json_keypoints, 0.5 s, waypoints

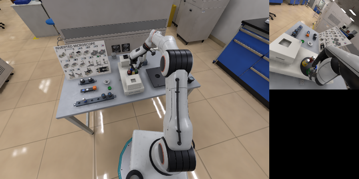R 702 210 839, 0 0 -100, -8 100 0, 12, tips 21 42 176, 23 87 177, 10 64 99, -14 59 88, -31 57 79. Base. Camera 16 163 1435, 59 5 -80, 9 -100 0
{"arm": {"points": [701.9, 210.6, 958.9, 702.9, 194.3, 838.9, 700.5, 226.0, 838.8], "thumb": [20.8, 42.3, 176.2], "index": [22.6, 87.0, 177.5], "middle": [9.6, 63.9, 99.1], "ring": [-14.0, 58.9, 88.0], "little": [-30.7, 57.3, 79.2]}, "base": [0.0, 0.0, 0.000]}

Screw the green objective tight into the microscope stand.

{"arm": {"points": [701.9, 210.9, 959.0, 702.6, 200.4, 839.0, 701.0, 220.3, 838.9], "thumb": [3.8, 52.0, 176.5], "index": [38.9, 78.7, 177.8], "middle": [9.6, 63.8, 99.1], "ring": [-14.1, 59.0, 87.4], "little": [-30.4, 57.3, 79.2]}}
